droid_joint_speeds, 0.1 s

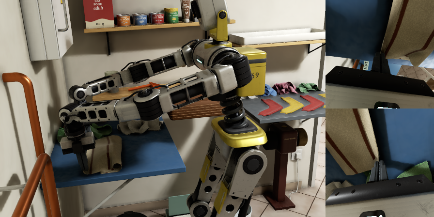R joints 74 9 -77 37 75 -89 -63, 576 -134 30, -11 0 -99, 99 1 -11, 2. L joints 74 8 -80 37 77 -88 -61, 575 126 29, -10 0 -99, -99 -1 10, 2. Torso joints 445. Base. Camera 418 1219 588, -12 -94 -31, -99 14 -5

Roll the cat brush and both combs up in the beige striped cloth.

[-0.06, 0.20, -0.01, 0.42, -0.09, 0.14, 0.21, 0.89, -0.01, 0.07, -0.01, 0.16, -0.06, 0.09, 0.09, 0.85, 0.000, 0.000, 0.000, 0.00]
